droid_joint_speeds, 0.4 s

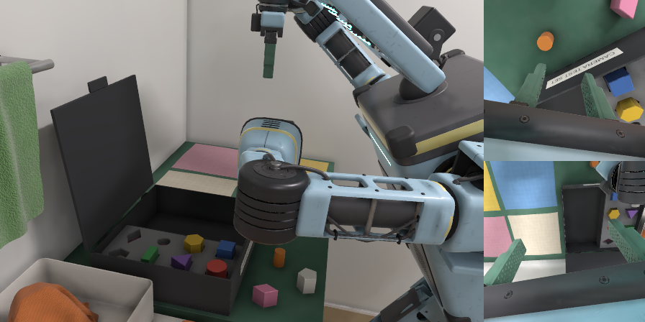R joints 161 33 -90 94 -50 109 -111, 406 -149 443, 0 0 -100, 0 100 0, 110. L joints 121 14 -93 112 92 -87 47, 381 -5 124, 0 0 -100, 79 62 1, 48. Torso joints 398. Base. Camera 423 823 629, 3 -92 -40, -100 -6 6

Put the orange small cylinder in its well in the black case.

[0.01, 0.00, 0.00, -0.01, 0.00, 0.01, 0.00, 0.00, -0.09, -0.14, -0.16, 0.15, -0.17, 0.14, 0.57, 0.56, -0.003, 0.000, 0.000, 0.000]
